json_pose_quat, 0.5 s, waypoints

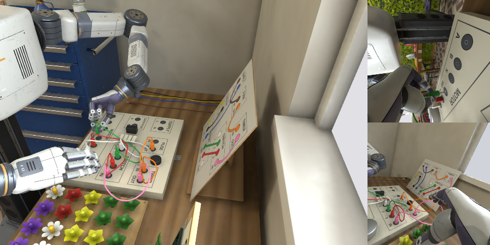R 463 -207 187, 4 56 -83, 67 60 44, 96, tips 15 -12 123, 21 106 124, 4 106 125, -13 107 122, -28 104 102. L 328 71 72, 11 -76 -64, 98 18 -4, 0, tips 15 -36 124, 16 -56 126, 7 -45 62, -11 -43 56, -22 -42 51. Base. Camera 850 -546 661, -26 76 -60, 94 34 2
{"right": {"position": [0.463, -0.207, 0.187], "rotation": [0.087, -0.348, -0.890, -0.283], "gripper": 0.096, "thumb": [0.015, -0.012, 0.123], "index": [0.021, 0.106, 0.124], "middle": [0.004, 0.106, 0.125], "ring": [-0.013, 0.107, 0.122], "little": [-0.028, 0.104, 0.102]}, "left": {"position": [0.328, 0.071, 0.072], "rotation": [0.315, 0.574, 0.700, -0.285], "gripper": 0.000, "thumb": [0.015, -0.036, 0.124], "index": [0.016, -0.056, 0.126], "middle": [0.007, -0.045, 0.062], "ring": [-0.011, -0.043, 0.056], "little": [-0.022, -0.042, 0.051]}, "base": [0.000, 0.000, 0.000]}

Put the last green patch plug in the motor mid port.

{"left": {"position": [0.327, 0.071, 0.065], "rotation": [0.315, 0.575, 0.700, -0.284], "thumb": [0.020, -0.065, 0.110], "index": [0.022, -0.028, 0.111], "middle": [0.006, -0.044, 0.063], "ring": [-0.010, -0.043, 0.056], "little": [-0.021, -0.042, 0.051]}}
